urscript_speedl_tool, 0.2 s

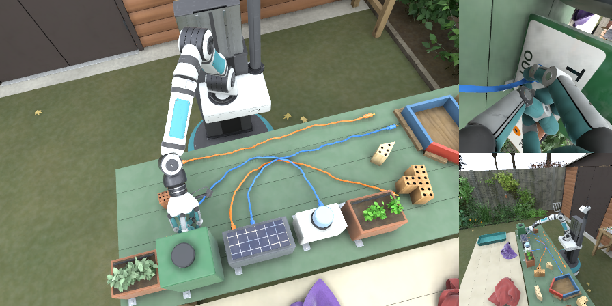R -224 965 215, 18 62 -77, -47 -63 -62, 32, tips 0 30 95, 2 -15 144, 16 22 108, -15 -3 144, 16 4 113. Base. Camera 1028, -9 88 47, 100 10 0

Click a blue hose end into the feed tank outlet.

speedl(in_tool([-0.002, 0.004, -0.001, 0.00, 0.00, 0.00]), a=5)
rq_move(228)
set_thumb([0.000, 0.000, 0.000])
set_index([0.000, 0.000, 0.000])
set_middle([0.000, 0.000, 0.000])
set_ring([0.000, 0.000, 0.000])
set_little([0.000, 0.000, 0.000])
set_base([0.000, 0.000, 0.00])
